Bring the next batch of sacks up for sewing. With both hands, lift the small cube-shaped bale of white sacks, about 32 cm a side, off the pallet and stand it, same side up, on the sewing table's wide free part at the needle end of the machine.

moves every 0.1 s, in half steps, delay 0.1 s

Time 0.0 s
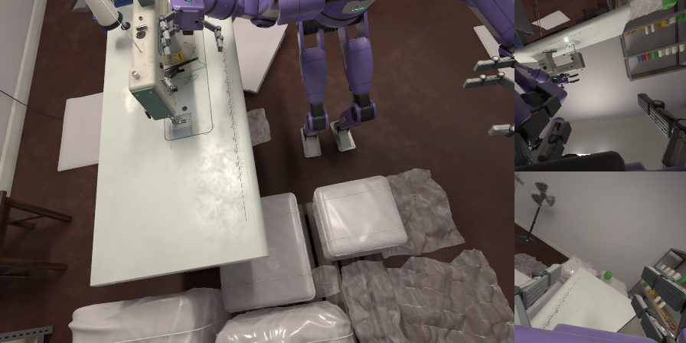C567 R439645400523507403410464476128e480697490 L600642341400507500500495400128e669685410

hold
R501504498 L499506498498500499500
R504510493502498499500 L496516493493502496500
R507518488 L493530488488504493500
R508524483504496499500 L487542483482504488500
R511532478504494499500 L483558476477504485500
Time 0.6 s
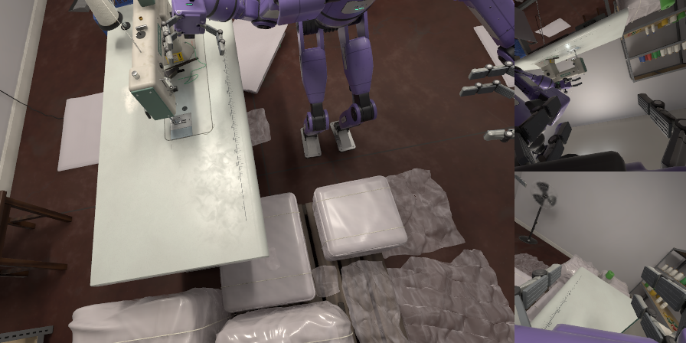C567 R440648398524508403410464474128e481698489 L598647339401511501498488401128e668686409

R512538474506494500500 L477574469473504483500
R513540472506494498500 L474584464471506483500
R513540472506494498500e505516480 L473590462471506483500
R514542474506494500500e507518480 L476594463470504481500
R514542474506494500500 L478592464470504481500
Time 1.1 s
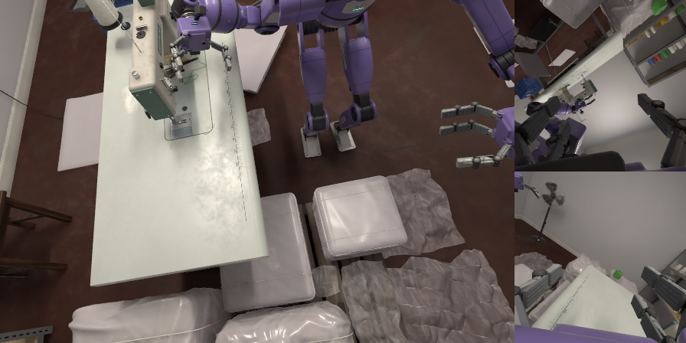C567 R444660390531513406412467466128e482702484 L591672328404528501487459410128e661690404

R514540474506494498500 L483588467471506483500
R515540471506494498500 L487582468471508483500
R519538470506494500500 L494576471471510483500
R521536471506494500500 L497572474471510483500
R524534473506494500500e504512482 L498566478471512485500
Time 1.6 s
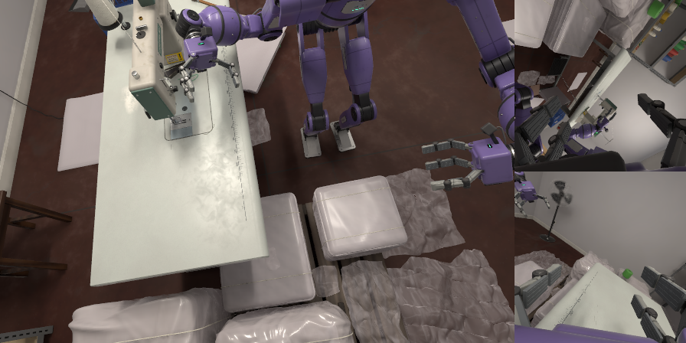C567 R449671382537517409414469459128e484705480 L588695320409543499472438427128e655693400

R524534473506492500500e503514481 L500558477471514485500
R523536471506492500500e504510482 L503552479473514484500
R523536471506494500500e504510484 L503548481473516484500
R524536473507494502500e504510484 L504546482473516484500
R524534473507492502500e502510483 L504542482473518484500
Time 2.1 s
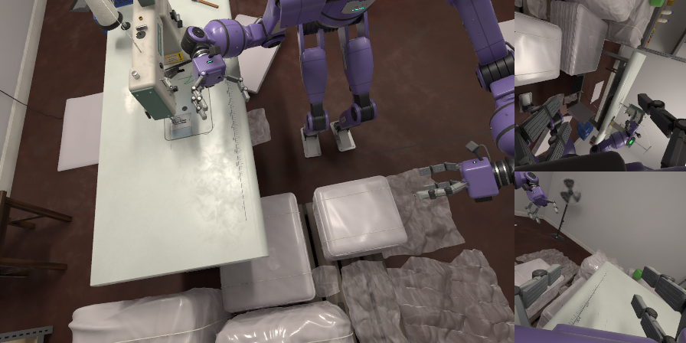C567 R455681374543523413417471452128e485709475 L588709314416554500453426451128e652692396

R526532472506492500500 L506538484475518486500
R528532472506492500500 L506536484475520486500
R530532473507492502500 L504532484475520486500
R530530473507492502500 L505530486475520486500
R532530473505492503500 L505528486475522486500
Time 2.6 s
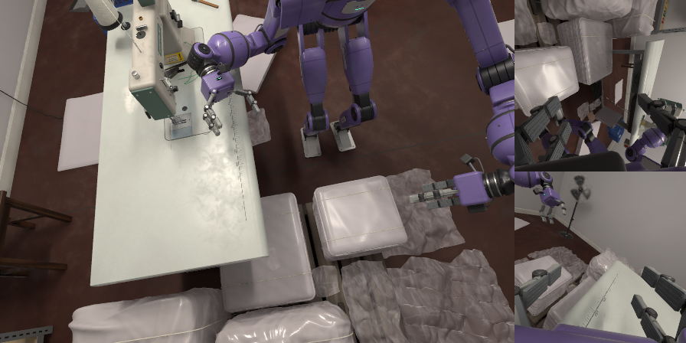C567 R463690366550528418422474444128e485711471 L590719310424565501436425481128e650690392

R532530473505492503500 L507526486478522487500
R530530473507492502500 L507526488478524487500
R530530473507492504500e503510479 L505524488478524487500
R533530475507492504500e506512476 L505522488480524487500
R534528474507494504500 L507520488480524487500
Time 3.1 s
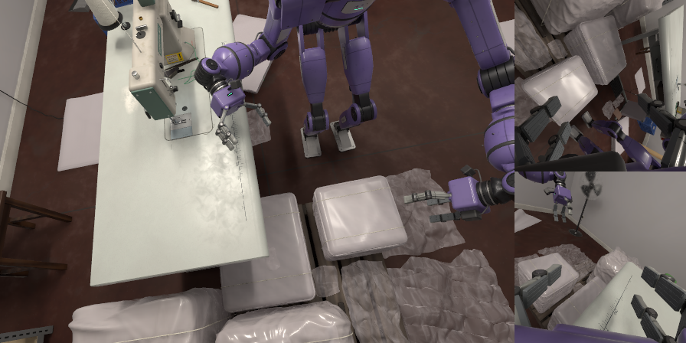C567 R472699358555534424427475436128e486714465 L591726306433574503427433513128e649687387

R534528474507494504500 L507520488478524487500
R534526474505492505500 L507520488478526487500
R533528477505492505500 L507518488480526487500
R535528476507492504500 L508518490482526488500
R535528476507492504500 L508516490482526488500
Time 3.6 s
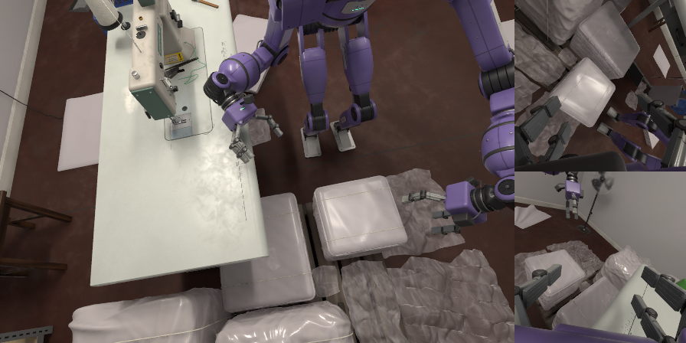C567 R482707351559541430433476430128e487716460 L593732303443582504427447544128e647684383

R535528476508492506500 L508516490480526487500
R535528476508492508500 L508516490480526487500
R536526478506494509500e508508475 L510516489482528488500
R536528478506494509500 L509514487482528488500
R537528478508494508500 L510514489482528488500
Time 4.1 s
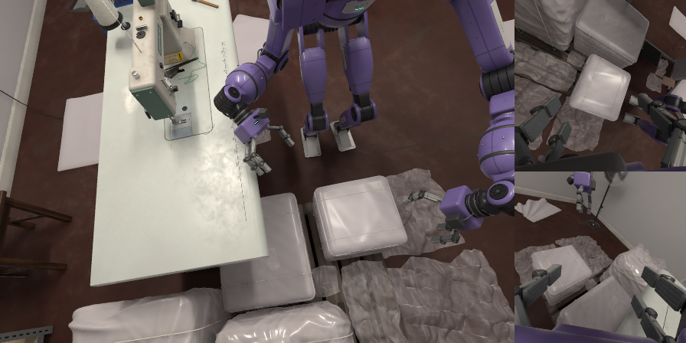C567 R491714345560548437439477424128e487717454 L596736300452588502437464568128e646682381

R536530478509494510500 L510514489484528488500
R534530479507494511500 L510514489484526488500
R534530479507494511500 L510512489484526488500
R532532481507494512500 L510514491484528486500
R530534482508496514500 L510512489484530488500
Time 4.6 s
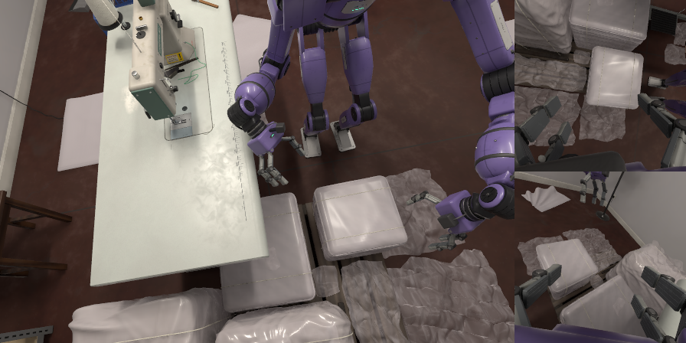C567 R502723338558560445447477418128e489719447 L598740297465594499457485589128e645680378

R528534482508496514500 L510512489484530488500
R524534483508496514500 L511512489484528488500
R521534486509498516500 L511512489484528488500
R517534487507500517500 L510512489484528488500
R513534488507500517500 L510512489484528486500
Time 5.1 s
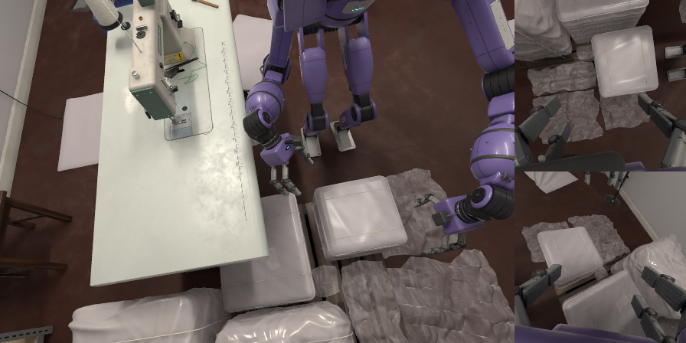C567 R508732334551571451452476415128e489720442 L601743294474596494481501598128e645679377

R508534492507500517500 L512512491486528485500
R504534493504500515500 L510510489486528487500
R500536494504502515500 L510510489486530487500
R495536497505502517500 L508510492486530487500
R490538503505502517500 L508510492486528487500
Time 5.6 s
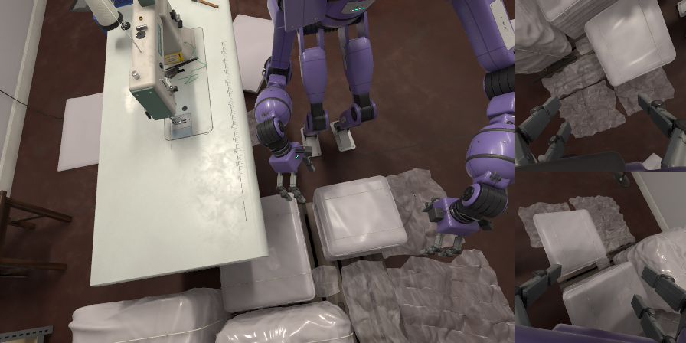C567 R509743332537581455456473414128e491721439 L604746291485598485514517598128e646678377

R485540506504504515500 L508510490486528487500
R490536515506502515500 L508510490488530485500
R495530526508500514500 L508510492488530485500
R501522527507498512500 L506508492486526487500
R510510522507498512500 L507508494489524489500
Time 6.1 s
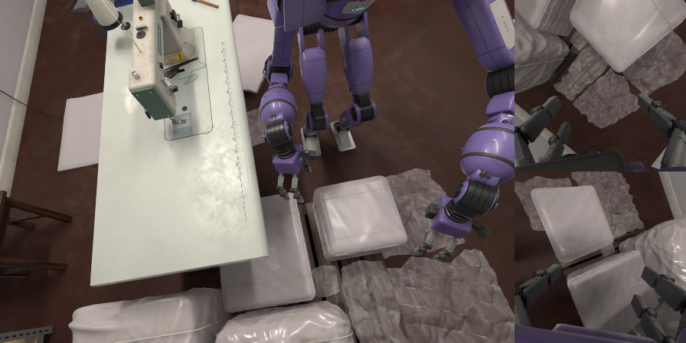C567 R507752336526588459459472413128e492721442 L606749288492597477541524588128e647678377

R512504515505498511500 L505508495491522490500
R506504509505500509500 L503506495492518492500
R502504508504502507500 L501504498494514493500
R503502505502502506500 L501502498495510495500
L501502498497506497500
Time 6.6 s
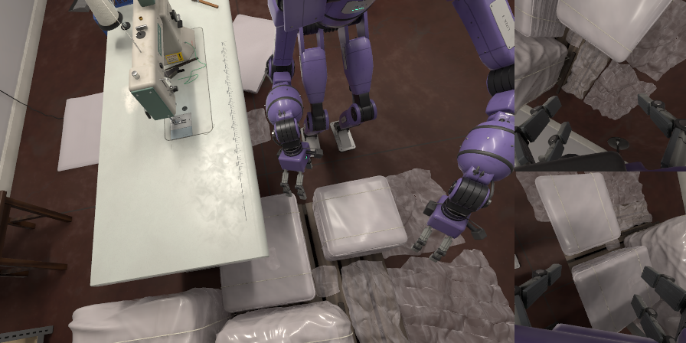C567 R509753340517591463461472412128e493721443 L607750287496595470559527576128e649678379

hold
R498502501502500499500
hold
R500500500
R500502500 L500504500
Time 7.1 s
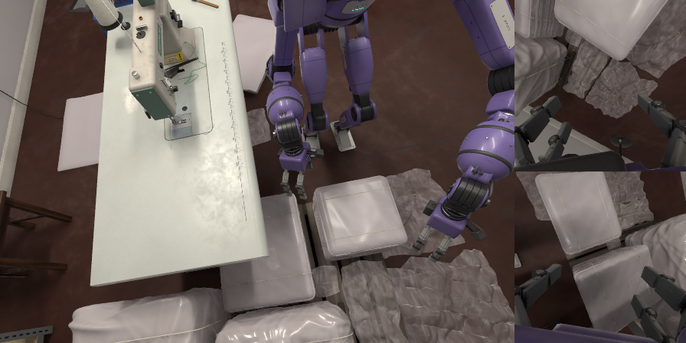C567 R509753340517592464461473412128e493721443 L607751287496595470560526576128e649678379

R500512500e502510501 L501512502e502512499
R501524502e502522501 L501526502e502526501
R501534502e501532502 L501536502e502540501
R500542500e501536502 L500542500e502546499
R500550500e501538502 L500550500e500550500
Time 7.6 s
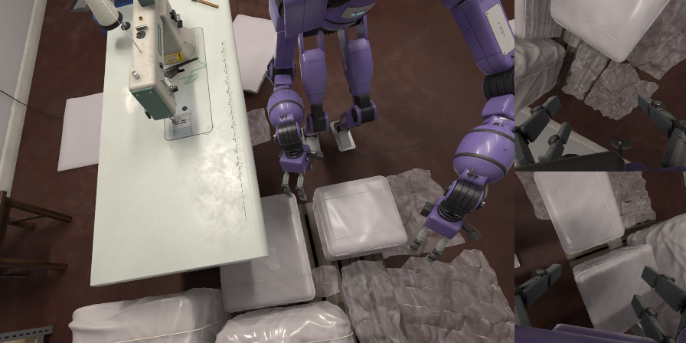C567 R509761340517592464461473412128e494727444 L607759287496595470560526576128e649686379

R500550500e501538502 L500552500500500500500e499550498
R500544500e500538500 L500546500e502546499
R500540500e500538500 L500540500e504544499
R500540500e499538498 L500540500e504544499
R500542500e499538498 L500542500e503546497
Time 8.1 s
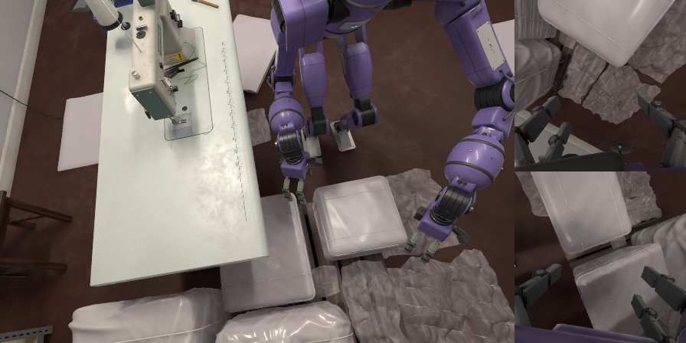C567 R509774340517592464461473412128e494738444 L607772288496595470560526576128e650699379

R500542500e499540498 L499542498e505546497
R500542500500500500500e499542498 L500542500e505546497
R499542498e499540498 L500542500e505546497
R499538498e499540498 L500538500e507544496
R500540500e499540498 L500540500e507546496
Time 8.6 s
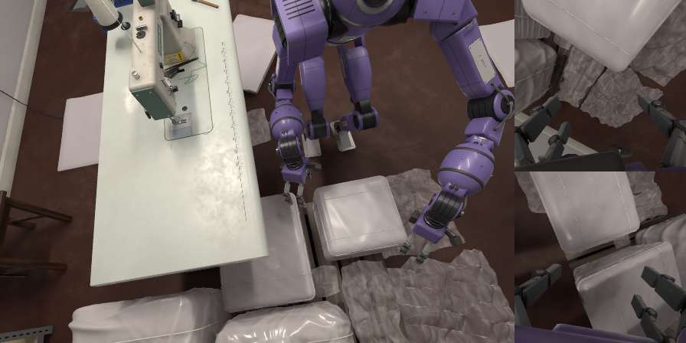C567 R509786340517592464461473412128e494749444 L607784287496595470560526576128e652712378

R501540502e500540500 L499540498e507548496
R500540500e499542498 L499540498e507548496
R500538500e499542498 L500536500e509546495
R500538500e499542498 L502536499e509546495
R499538498e499542498 L499536498e509546494
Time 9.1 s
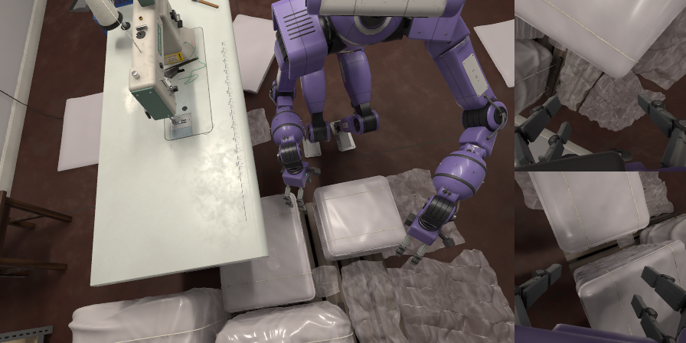C567 R509797340517592464461473412128e493760444 L607795287496595470560526576128e654725377

R499534498e499542496 L499534498e511546493
R500524500e497542495 L500524500e513542494
R500514500e497528497 L502512499e510526497
R501504498 L499502498
L499498498
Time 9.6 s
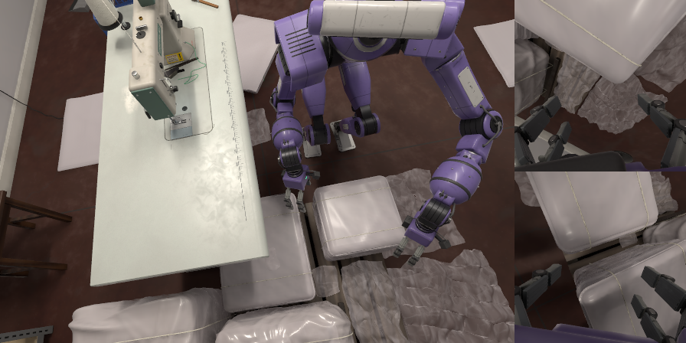C567 R509802340517592464461473412128e493769443 L607799287496595470560527576128e656734375

L501502502500500500500
hold
hold
R508504508502504501500 L501506502506500500500
R516510514506510500500 L501512504513500503500
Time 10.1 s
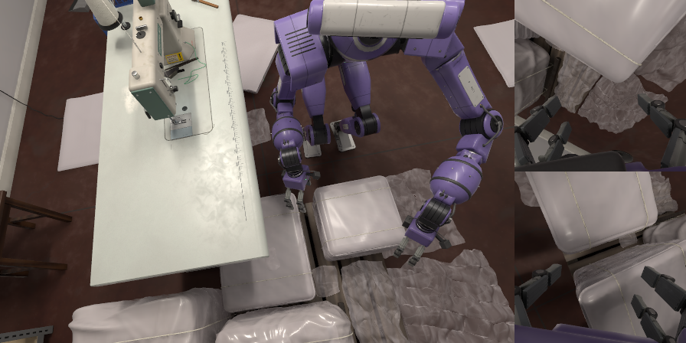C567 R510803340516592465460473412128e494769443 L607800287496596472559525576128e656733375

R527516522510516499500 L502516506519500503500
R536520528513520501500 L502518506526500503500
R539520531515524502500e543502507 L504520507530500504500
R539524531517524502500e518500504 L504522507530500504500
R531538523513518501500e497498505 L502532508524500504500
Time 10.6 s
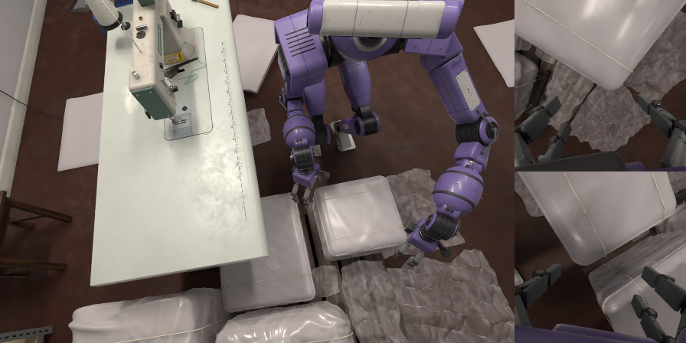C567 R518807347510596472445482418128e503769445 L608805289492599493559510580128e651732369

R519550516508510500500e492498508 L502544506517500502500
R508558508504504499500e494498510 L501558504
R502562501e498498509 L500564500502500499500
R500562500e500498506 L501564502
R504554499e503498503 L497558503
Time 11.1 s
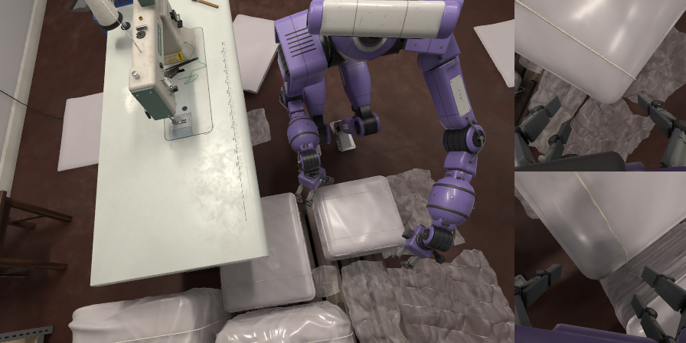C567 R522824350508597477439487422128e503769447 L608821290491599505559502581128e639735364

R511540493e505502495 L488544507
R519528487e495506483 L481530513
R519516487e493504483 L483520515
R514508490e501502487 L486512510
R507504494 L491504505
